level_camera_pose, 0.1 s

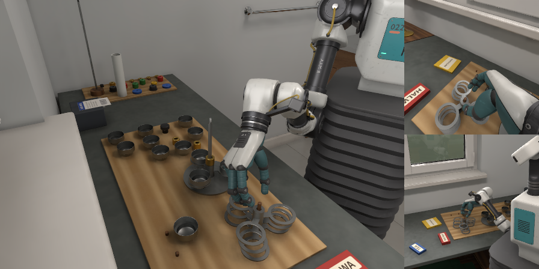R 115 429 451, 27 91 -32, -77 0 -64, 40, tips 15 19 124, 24 74 125, 7 75 125, -10 41 66, -21 39 60. Base. Camera 1320, 0 52 85, 100 0 0
R529607363527591468423500436040t500500500i500500500m500500500r500500500l500500500 B500500500

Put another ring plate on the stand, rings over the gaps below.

R531608362526591467421500438040l500500499
